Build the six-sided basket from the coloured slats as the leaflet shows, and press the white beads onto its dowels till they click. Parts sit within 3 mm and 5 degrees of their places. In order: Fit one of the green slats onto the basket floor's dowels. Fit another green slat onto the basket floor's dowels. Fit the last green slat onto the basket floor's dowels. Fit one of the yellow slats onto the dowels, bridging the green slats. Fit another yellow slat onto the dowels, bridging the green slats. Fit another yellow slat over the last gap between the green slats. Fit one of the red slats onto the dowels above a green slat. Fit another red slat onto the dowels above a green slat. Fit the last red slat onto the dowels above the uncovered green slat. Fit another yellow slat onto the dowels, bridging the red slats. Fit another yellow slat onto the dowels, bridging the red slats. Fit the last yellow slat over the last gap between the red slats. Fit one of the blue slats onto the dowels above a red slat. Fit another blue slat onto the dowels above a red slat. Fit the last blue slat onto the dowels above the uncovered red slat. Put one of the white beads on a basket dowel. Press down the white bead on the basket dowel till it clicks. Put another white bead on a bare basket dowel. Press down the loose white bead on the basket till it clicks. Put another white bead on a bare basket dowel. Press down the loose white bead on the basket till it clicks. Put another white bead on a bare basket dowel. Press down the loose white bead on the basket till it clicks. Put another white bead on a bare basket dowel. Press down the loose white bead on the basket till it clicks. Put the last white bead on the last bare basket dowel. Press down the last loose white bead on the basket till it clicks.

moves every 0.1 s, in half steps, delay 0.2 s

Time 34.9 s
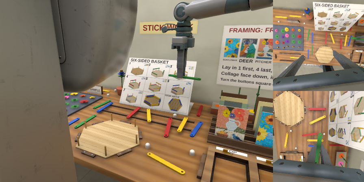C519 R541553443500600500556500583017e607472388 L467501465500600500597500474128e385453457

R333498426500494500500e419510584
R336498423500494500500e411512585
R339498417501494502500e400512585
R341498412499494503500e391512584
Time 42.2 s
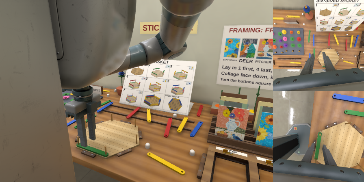C519 R458596395500600500545500590036e535509421 L461530477500600499594500466036e379466457

R643466553500442500500 L472650565503518501500e499578496
R655478560499430498500 L470652566503518501500e505574496
R658484562499426498500 L469652564502518499500e509574494
R658486562499424498500 L469654564502518499500e517578493
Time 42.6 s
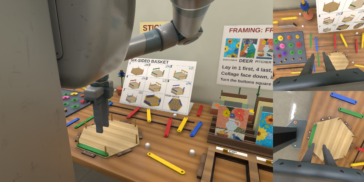C519 R478589403500600500518500598036e556495421 L456554488500600499590500456036e378480456

R660486564500424500500 L470652561502518499500e526578494
R660486562500424500500 L474646555502516499500e531578492
R660486564500424500500 L478636547502514499500e536572492
R660486564500422500500 L482616537504510499500
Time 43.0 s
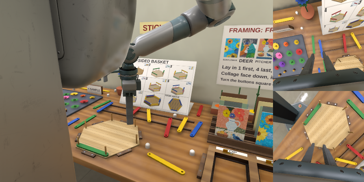C519 R504588413500600500476500597036e578479413 L451580499500600499585499447036e381492455

R660486562500422500500 L487594527
R660486562500422500500 L494570517504504500500
R658486562502424499500 L497550510503502501500
R651488561502430499500e569482430 L501532504
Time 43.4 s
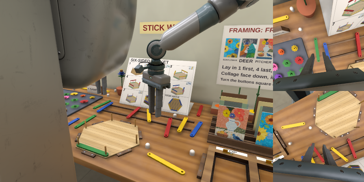C519 R530586424500600499438500578036e594467402 L448597504500600500583500444036e385501454

R640488556502438499500e572520422 L500520500
R622492547500452500500e569544423
R600492536500468500500e551546439
R575492526502482499500
